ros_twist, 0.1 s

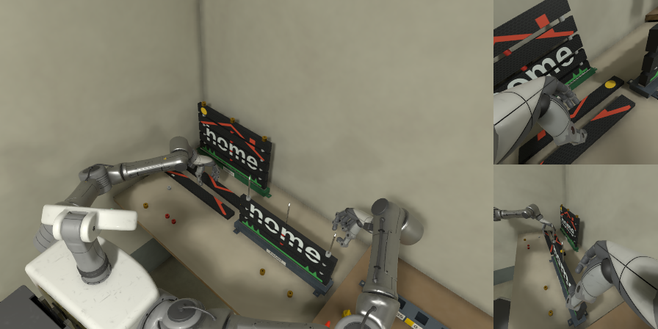R 599 -409 369, -32 38 -87, 77 64 0, 15, tips 16 28 122, 17 73 124, 7 47 80, -11 43 72. L 730 216 128, -9 -14 -99, -94 34 4, 56, tips 13 -16 134, 25 -88 136, 7 -88 135, -11 -89 131. Base. Camera -131 -519 1270, 62 39 -68, 56 -83 4

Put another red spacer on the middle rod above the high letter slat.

right_twist: {linear: {x: -0.153, y: 0.097, z: -0.007}, angular: {x: 0.02, y: -0.01, z: -0.05}}
right_gripper: {position: 0.015}
right_thumb: {thumb_x: 0.000, thumb_y: 0.000, thumb_z: 0.000}
right_index: {index_x: 0.000, index_y: 0.000, index_z: 0.000}
right_middle: {middle_x: 0.000, middle_y: 0.000, middle_z: 0.000}
right_ring: {ring_x: 0.000, ring_y: 0.000, ring_z: 0.000}
left_twist: {linear: {x: 0.015, y: 0.201, z: -0.111}, angular: {x: 0.33, y: -0.15, z: 0.44}}
left_gripper: {position: 0.059}
left_thumb: {thumb_x: 0.000, thumb_y: 0.000, thumb_z: 0.000}
left_index: {index_x: 0.000, index_y: 0.000, index_z: 0.000}
left_middle: {middle_x: 0.000, middle_y: 0.000, middle_z: 0.000}
left_ring: {ring_x: 0.000, ring_y: 0.000, ring_z: 0.000}
cmd_vel: {linear: {x: 0.000, y: 0.000}, angular: {z: 0.00}}
